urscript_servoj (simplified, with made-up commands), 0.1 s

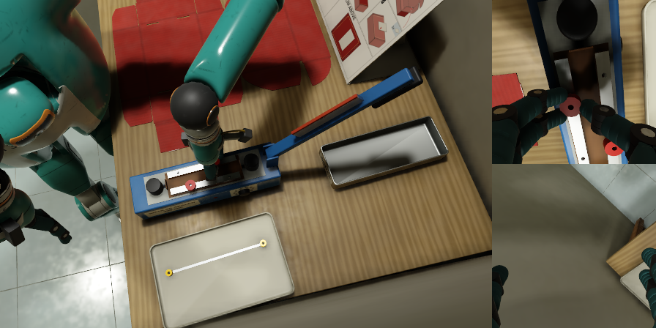R joints 121 41 -83 110 101 -107 -18, 391 -91 285, 20 -43 -88, -27 84 -48, 126, tips 0 -75 146, 12 74 147, -12 74 147. L joints 73 78 -68 127 -95 80 31, 362 251 100, 1 0 -100, 82 -57 1, 11, tips 0 14 145, 12 -14 146, -12 -14 146. Torso joints 474. Base. Camera 643 172 829, -30 17 -94, 58 81 -5
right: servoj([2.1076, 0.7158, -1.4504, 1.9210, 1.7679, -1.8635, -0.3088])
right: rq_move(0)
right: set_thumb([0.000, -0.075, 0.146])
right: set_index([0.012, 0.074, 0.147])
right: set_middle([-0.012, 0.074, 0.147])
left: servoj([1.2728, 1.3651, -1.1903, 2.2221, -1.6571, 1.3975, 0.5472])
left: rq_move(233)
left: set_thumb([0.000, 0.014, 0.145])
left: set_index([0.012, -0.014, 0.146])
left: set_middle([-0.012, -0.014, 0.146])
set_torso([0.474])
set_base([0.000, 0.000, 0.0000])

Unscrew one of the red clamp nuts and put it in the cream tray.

right: servoj([2.1089, 0.7162, -1.4499, 1.9212, 1.7680, -1.8639, -0.3086])
left: servoj([1.2814, 1.3679, -1.1963, 2.2216, -1.6548, 1.3976, 1.0261])
left: rq_move(255)
left: set_thumb([0.000, 0.004, 0.141])
left: set_index([0.012, -0.007, 0.143])
left: set_middle([-0.012, -0.006, 0.143])
set_base([0.000, 0.000, 0.0003])
